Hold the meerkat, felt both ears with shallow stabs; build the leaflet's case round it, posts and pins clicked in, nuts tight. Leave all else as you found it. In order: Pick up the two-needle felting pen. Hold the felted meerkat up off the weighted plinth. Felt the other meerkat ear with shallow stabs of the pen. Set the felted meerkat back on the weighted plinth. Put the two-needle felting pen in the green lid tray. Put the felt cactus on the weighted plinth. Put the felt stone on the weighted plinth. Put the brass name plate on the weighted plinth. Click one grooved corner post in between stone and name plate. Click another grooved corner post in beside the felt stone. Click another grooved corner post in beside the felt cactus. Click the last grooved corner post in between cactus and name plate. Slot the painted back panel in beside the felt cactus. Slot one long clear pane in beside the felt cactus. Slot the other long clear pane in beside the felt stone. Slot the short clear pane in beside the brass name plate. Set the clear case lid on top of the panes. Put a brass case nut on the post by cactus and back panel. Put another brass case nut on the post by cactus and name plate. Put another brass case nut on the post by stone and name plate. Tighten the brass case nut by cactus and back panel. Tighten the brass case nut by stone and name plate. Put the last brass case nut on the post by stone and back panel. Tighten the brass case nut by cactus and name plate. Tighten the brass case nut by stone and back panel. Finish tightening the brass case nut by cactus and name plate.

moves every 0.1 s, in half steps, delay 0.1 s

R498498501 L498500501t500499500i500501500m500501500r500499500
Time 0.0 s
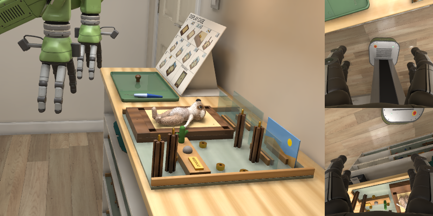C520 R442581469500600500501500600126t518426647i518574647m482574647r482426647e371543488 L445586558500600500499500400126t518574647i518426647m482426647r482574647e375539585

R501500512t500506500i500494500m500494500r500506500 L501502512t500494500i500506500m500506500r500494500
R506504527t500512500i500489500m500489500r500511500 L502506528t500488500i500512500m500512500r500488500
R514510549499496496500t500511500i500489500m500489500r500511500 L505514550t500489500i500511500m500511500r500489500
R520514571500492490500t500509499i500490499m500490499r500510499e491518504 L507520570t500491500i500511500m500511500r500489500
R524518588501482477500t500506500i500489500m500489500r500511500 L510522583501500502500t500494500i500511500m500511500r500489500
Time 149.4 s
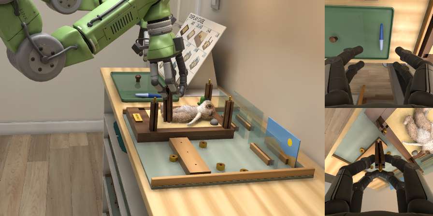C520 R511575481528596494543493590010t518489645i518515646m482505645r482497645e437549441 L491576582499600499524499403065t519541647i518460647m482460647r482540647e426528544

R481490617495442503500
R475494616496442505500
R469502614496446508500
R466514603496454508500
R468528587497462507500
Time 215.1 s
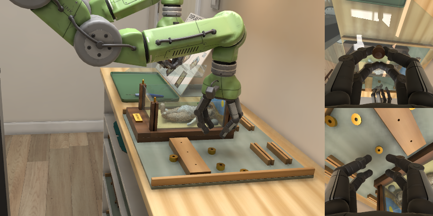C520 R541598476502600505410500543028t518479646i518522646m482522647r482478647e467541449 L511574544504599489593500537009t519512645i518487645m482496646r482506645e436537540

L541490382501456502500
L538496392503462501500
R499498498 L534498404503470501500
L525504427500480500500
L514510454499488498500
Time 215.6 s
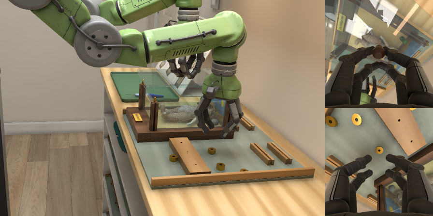C520 R541598476502600505410500543028t518479646i518522646m482522647r482478647e466541449 L522573515505600494575500567009t519512645i518487645m482496646r482506645e446537533

L506510477499494498500
L502502492
hold
hold
hold
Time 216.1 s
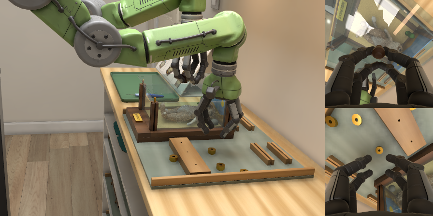C520 R541598476502600505410500543028t518479646i518522646m482522647r482478647e466541449 L524575511506600494572500570009t519512645i518487645m482496646r482506645e449539531

L498498501
hold
L499498503
hold
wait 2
L498502501502500503500
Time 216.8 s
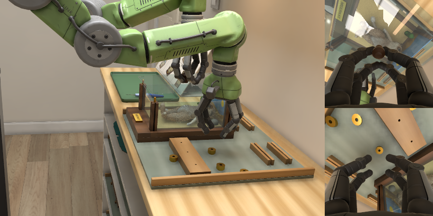C520 R541598476502600505410500543028t518479646i518522646m482522647r482478647e466541449 L524575511506600494572500570009t519512645i518487645m482496646r482506645e449539531

L498504501505500507500
L498502501
hold
hold
hold
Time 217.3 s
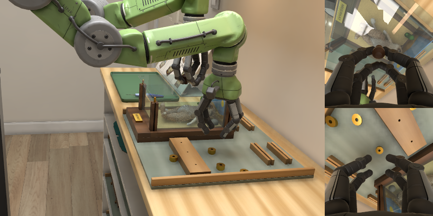C520 R541598476502600505410500543028t518479646i518522646m482522647r482478647e466541449 L524576512503600496572501570009t519512645i518487645m482496646r482506645e450538530

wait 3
Li501542470
L498498501
L498500501
L497504499
L497506499
L497508499
L498510501
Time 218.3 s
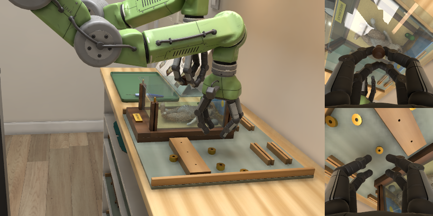C520 R541598476502600505410500543028t518479646i518522646m482522647r482478647e466541449 L524578512503600496572501570009t519512645i518487645m482496646r482506645e450538530

L498510501
L496508501
L496508501
L498508501498500501500
L498508501
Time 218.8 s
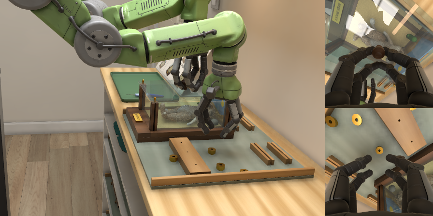C520 R541598476502600505410500543028t518479646i518522646m482522647r482478647e466541449 L524581512503600496572501569009t519512645i518487645m482496646r482506645e449540531

L497510499
L496512501
L497498499
hold
L498498501
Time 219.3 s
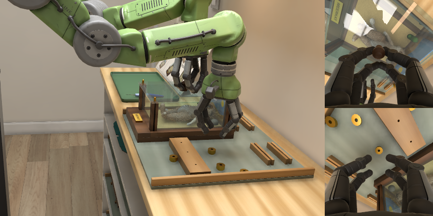C520 R541598476502600505410500543028t518479646i518522646m482522647r482478647e467541449 L524582512502600495572502569009t519512645i518487645m482496646r482506645e450540531

hold
hold
hold
Lt500480490i501532481m500531479r500470480
Lt500494498i500511496m500510495r500490496
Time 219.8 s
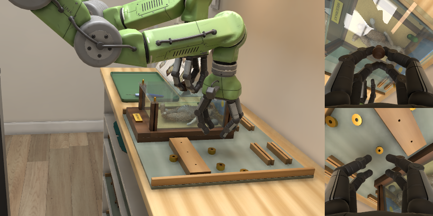C520 R541598476502600505410500543028t518479646i518522646m482522647r482478647e466541449 L524582512503600495572502569009t519512645i518487645m482496646r482506645e450540531

Lt500501500i500500501m500499500r500501500
Lt500501500i500499500m500499500r500501500
Lt500501499i500499499m500499499r500501499
Lt500501499i500498499m500499499r500501499
Lt500506500i500494500m500493500r500508500
Lt500513501i500488501m500483501r500514501
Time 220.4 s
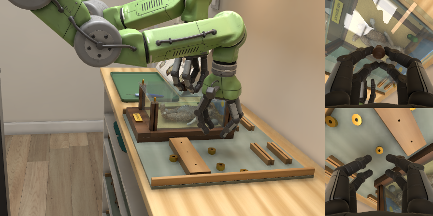C520 R541598476502600505410500543028t518479646i518522646m482522647r482478647e467541449 L524582512503600495572502570015t519515645i518484645m482493646r482508645e450540531

Lt500514501i500489501r500513501
Lt500512501i500494501r500509501
Lt500508501
Lt500498501i500502500
L498498501
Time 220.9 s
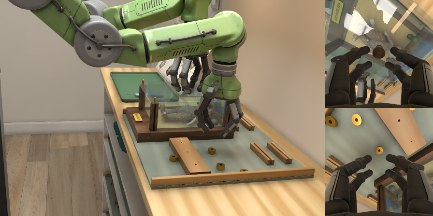C520 R541598476502600505410500543028t518479646i518522646m482522647r482478647e467541449 L524582512503600495572501570041t519531646i518474646m482477647r482523647e450540531

L497494499
L497490499t500499500m500501500r500499500
L497484499t500494499i500509498m500508498r500492498
L498474501t500489497i500516495m500515495r500485495
L498464501t500498500i500501500m500500499r500500499
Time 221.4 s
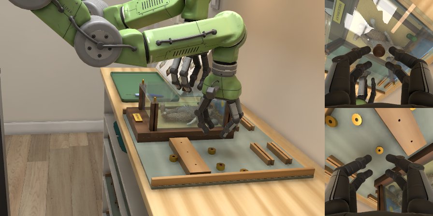C520 R541598476502600505410500543028t518479646i518522646m482522647r482478647e467541449 L524580512503600495572502570033t519526647i518477646m482478646r482521646e450539531

L498460501i500493502m500492502r500508502
L497474499
Li500495501
hold
hold
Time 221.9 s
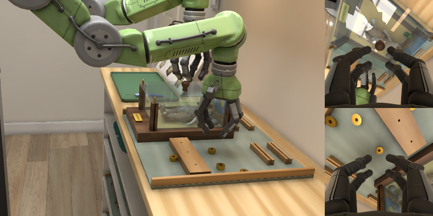C520 R541598476502600505410500543028t518479646i518522646m482522647r482478647e467541449 L524573512503600495572502570032t519524647i518476647m482476647r482524647e451536530

R497514499 L499498516500490500500m500501500r500499500
R496532501 L497498531500476500500t500495499i500507498m500507498r500493498
R497542502 L496498544497460499500t500498500i500502500m500502500r500498500e491500516
R497542502 L496500551497448499500t500496499i500506499m500506499r500494499
R497536502 L497500556494438499500t500501501i500499501m500498501r500502501
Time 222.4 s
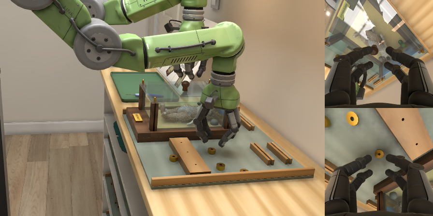C520 R541606476502600505410499543028t518479646i518522646m482522647r482478647e466543449 L524573520504600495550503587025t519521646i518480646m482480646r482520646e449537533

R497528499 L497500556491432497500
R497514499 L497500553488430496500
L496500551486430497500
L497500548485430496500i500499500
Rt500499500 L496500544483430497500
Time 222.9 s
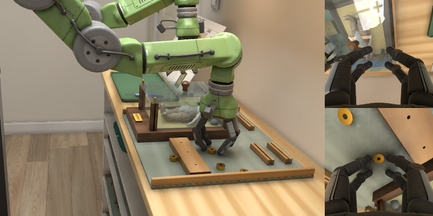C520 R541610476502600505410500543028t518478646i518522646m482522647r482478647e466544449 L524573533512599488492513599027t519522647i518479646m482478647r482521647e446541538

L495502542482430498500
L497502541481430496500
L498500543481430496500
L497500541481430496500
Rt501500501i500500501 L497502541481430496500
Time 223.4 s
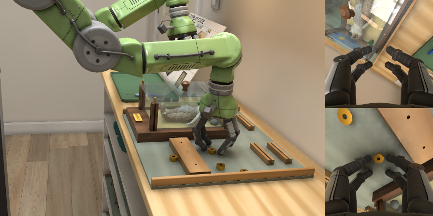C520 R541610476502600505410500543028t518478646i518522646m482522647r482478647e466544449 L523573545525595483434530569028t519522647i518478646m482478647r482522647e441547541

L497500541481430496500
L495500539482430495500
L497500541483430497500
Ri500501500 L498500543484428499500
L498500543487428499500
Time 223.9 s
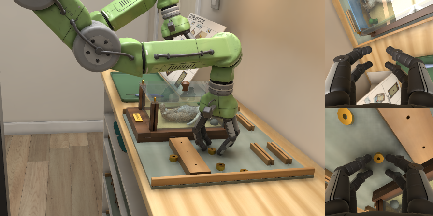C520 R541610476502600505410500543027t519478647i518521647m482522647r482478647e466544449 L523574557539591488409540508028t519522647i518478646m482478647r482522647e434551542

Rt500499500 L497502546490428500500
Rt499499500 L498500547492430498500
L498500547494434499500
L500500546497442499500
L501500540500456500500
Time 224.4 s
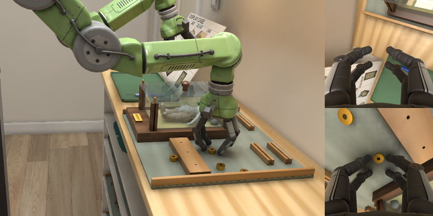C520 R541610476502600505410500544028t518478647i518522647m482522647r482478647e466544449 L523574571541591507424539447028t519522647i518478646m482478647r482522647e433552542

Rt500499500 L500498532502470499500
Ri500501500 L497498517502484499500
L498500504
hold
L499498498500500500500
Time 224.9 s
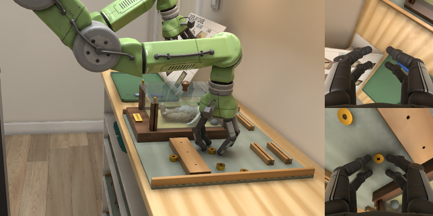C520 R541610476502600505410500544028t518478647i518522646m482522647r482478647e466544449 L523574577540591515436539434028t519522647i518478646m482478647r482522647e434552543

Ri500502501 L497498499
Rt500503500i500498500m500497500r500503500
Rt500505500i500496500m500495500r500505500
Rt500505500i500495500r500505500
Rt500505500i500495500m500495500r500505500
Rt500505500i500495500m500496500r500505500
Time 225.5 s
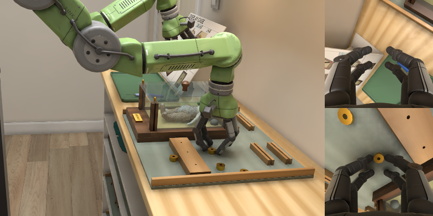C520 R541610476502600505410500543021t518482647i518519647m482517647r482482647e466544449 L523574577540591515436539434028t519522647i518478646m482478647r482522647e434552543

Rt500503499i500497499m500497499r500503499
Rt500507497i500492497m500493497r500508497
Rt500510496i500486495m500488495r500512495
R497498499t500511496i500486494m500488495r500512495
R497488499t500511496i500486495
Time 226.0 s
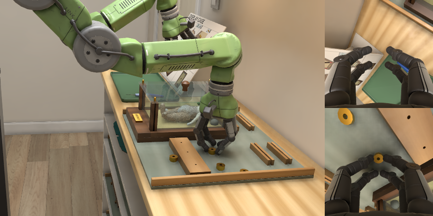C520 R541610476502600505410500543015t518484646i518515646m482507643r482493643e466544449 L523574577540591515436539434028t519522647i518478646m482478647r482522647e434552543

R499474498t500511496m500494498
R502460492
R501448484i500485494
R504430481
R504416481
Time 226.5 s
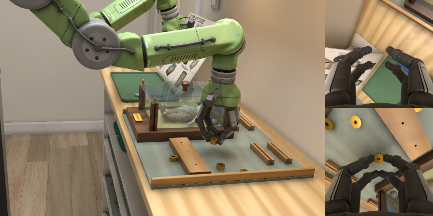C520 R541598474502600505410500544015t518485646i518515646m482506643r482494643e466541448 L523574577540591515436539434028t519522647i518478646m482478647r482522647e434552543

R501412484
R500418493
R499438498
R499460503
R500480517
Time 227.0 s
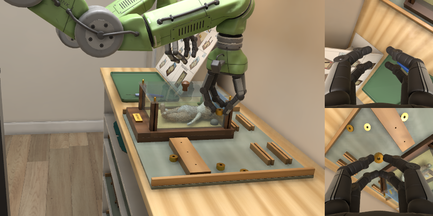C520 R542580472502600505410500544015t518485646i518515646m482506643r482494643e468536448 L523574577540591515436539434028t519522647i518478646m482478647r482522647e434552543

R500492539
R500496563
R500494585
R501496601
R502494610
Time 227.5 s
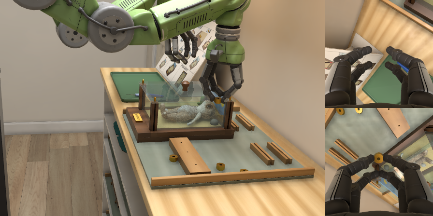C520 R542578491502600504410500543015t518485646i518515646m482506643r482494643e473533456 L523574577540591515436539434028t519522647i518478646m482478647r482522647e434552543

R500494614
R499494612
R501492611
R504492611
R502494610
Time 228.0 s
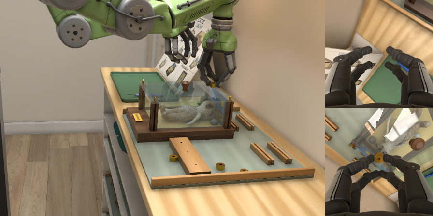C520 R543577519502600504410500543015t518485646i518515646m482506643r482494643e481530469 L523574577540591515436539434028t519522647i518478646m482478647r482522647e434552543

R501494604
R501494587502500496500
R502496567
R500504539
R499510516
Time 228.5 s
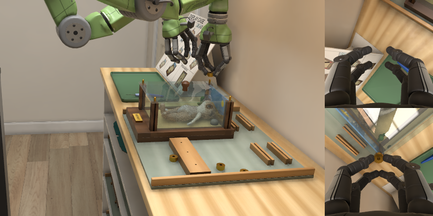C520 R543576544503600504410501543015t518485646i518515646m482506643r482494643e487521485 L523574577540591515436539434028t519522647i518478646m482478647r482522647e434552543

R498508501
hold
hold
R499498498
hold
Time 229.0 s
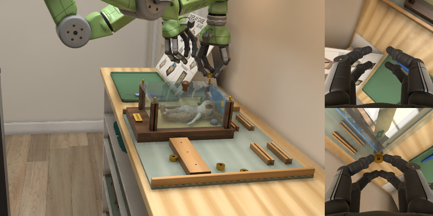C520 R543578545503600505410501544015t518485646i518515646m482506643r482494643e487521487 L523574577540591515436539434028t519522647i518478646m482478647r482522647e434552543

hold
hold
R501500497
R501502497
R501500497501500502500
hold
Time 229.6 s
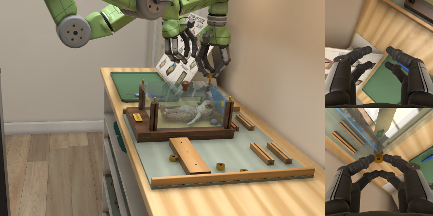C520 R544578545503600505410500543015t518485646i518515646m482506643r482494643e488520487 L523574577540591515436539434028t519522647i518478646m482478647r482522647e434552543

R499502496
R498506497
R498506497
R499506498
R499508498
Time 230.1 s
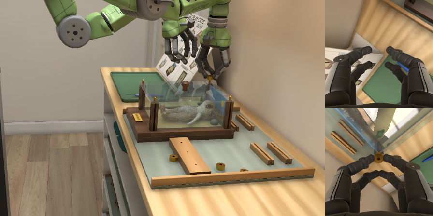C520 R544579545502600505410500544015t518485646i518515646m482506643r482494643e488521487 L523574577540591515436539434028t519522647i518478646m482478647r482522647e434552543

R498508497
R498506497
R498506497
R498510497
R499498498
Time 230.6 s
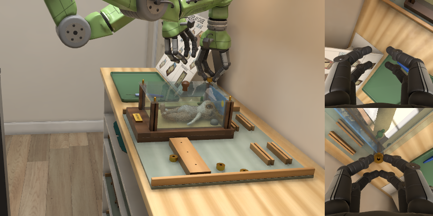C520 R544581545502600505410500543014t518485646i518515646m482506643r482494643e488521487 L523574577540591515436539434028t519522647i518478646m482478647r482522647e434552543

hold
hold
R498498497
hold
hold
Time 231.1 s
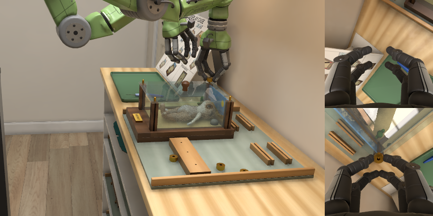C520 R544581545502600505410500544014t519485646i518515646m482506643r482494643e488521487 L523574577540591515436539434028t519522647i518478646m482478647r482522647e434552543

Rt500509497i500487495m500495498r500505498
R498496497t500504499i500495498m500498499r500502499
Rt500499500i500501500m500501500r500499500
R498492497i500501500r500499500
R498480497t500498500i500501500m500502500r500498500
R499470496t500498500i500502500m500502500r500498500
R498474482502494499500t500496500i500504500m500506501r500494501
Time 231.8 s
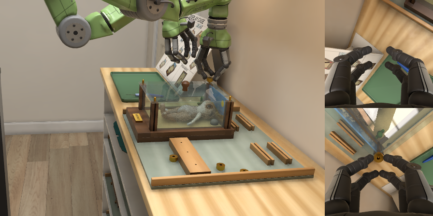C520 R544578545502600505410500543019t519482647i518517646m482508643r482492643e488520487 L523574577540591515436539434028t519522647i518478646m482478647r482522647e434552543

R498482465504486495500i500504500m500510502r500490502
R500490440510474490500i500503500m500510502r500490502
R497492415518458483500t500499500m500508502r500492502
R493496394521438474500m500505501
R488500380521422464500m500503501r500497501
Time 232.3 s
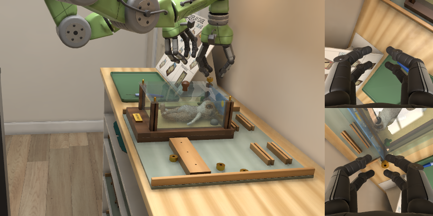C520 R544575533508599514403505525027t519479647i518521646m482519646r482481646e482529474 L523574577540591515436539434028t519522647i518478646m482478647r482522647e434552543

R481504377517412462500
R475506382510408462500
R469512391500408464500
R461520393490408468500
R453526396479406476500
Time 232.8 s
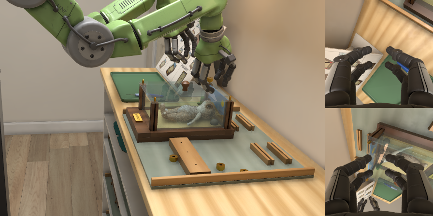C520 R539575502518590539421537451027t519478647i518521646m482521646r482479647e460542449 L523574576540591515436539434028t519522647i518478646m482478647r482522647e434552543

R445530402468406485500
R438534406463410499500
R435538409459416511500
R433542413459426518500
R433544420463438523500
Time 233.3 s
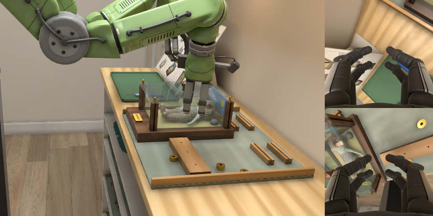C520 R524584475498598521492521403027t519478647i518521646m482521646r482478647e451538443 L523574577540591515436539434028t519522647i518478646m482478647r482522647e434552543

R442542433470458520500
R456538450481478515500
R471534469490490510500
R484528484
R494516495
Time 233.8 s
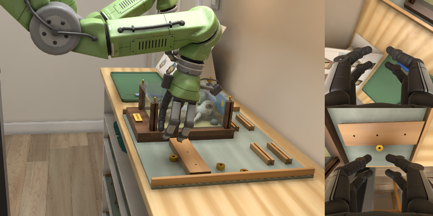C520 R510595458480598496524501403027t519478647i518521646m482521646r482478647e447535442 L523574577540591515436539434028t519522647i518478646m482478647r482522647e434552543

hold
hold
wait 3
R498500501
hold
hold
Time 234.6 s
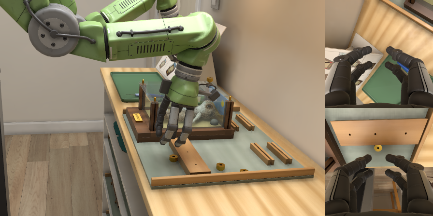C520 R510597458480598495524500403027t519478647i518521646m482521646r482478647e447536442 L523574577540591515436539434028t519522647i518478646m482478647r482522647e434552543

hold
R496516498500500490500
R494534499502500482500
R493544500505500479500
R493544500505500482500
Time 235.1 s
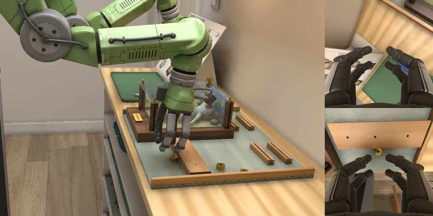C520 R510602458488599496525499403027t519478647i518521646m482521646r482478647e443538441 L523574577540591515436539434028t519522647i518478646m482478647r482522647e434552543

R496538501504500488500
R498528501
R500514500
hold
hold
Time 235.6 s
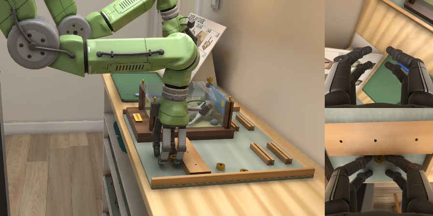C520 R509610458495600499525500403027t518479647i518521646m482521646r482478647e438542440 L523574577540591515436539434028t519522647i518478646m482478647r482522647e434552543

Rt500503500i500498500m500497500r500503500
Rt500505500i500496500m500495500r500505500
Ri500496500
Rt500506500i500496500m500495500r500505500
Ri500496500m500496500r500504500
Rt500503499i500498499m500498499r500502499
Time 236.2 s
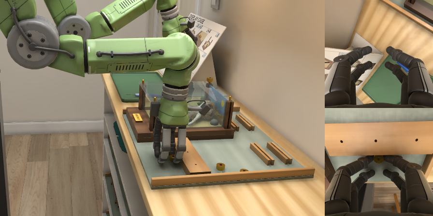C520 R509610458496600499525500403019t518483647i518517647m482516647r482484647e437542440 L523574577540591515436539434028t519522647i518478646m482478647r482522647e434552543

Rt500506497i500492497m500493497r500507497
Rt500510496i500487495m500489495r500512495
R499498498t500511495i500486494m500488495r500512495
R497480499t500511496i500486495
R497458502i500485495m500494498r500506498
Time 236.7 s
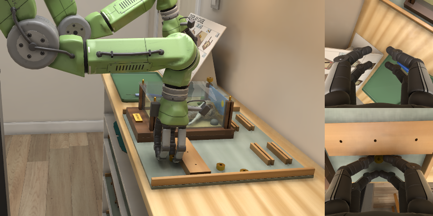C520 R509608458496600499525500403015t518485646i518516646m482506643r482494643e437541440 L523574577540591515436539434028t519522647i518478646m482478647r482522647e434552543

R495436511
R491420523
R484412547
R476412572499502503500
R471422588
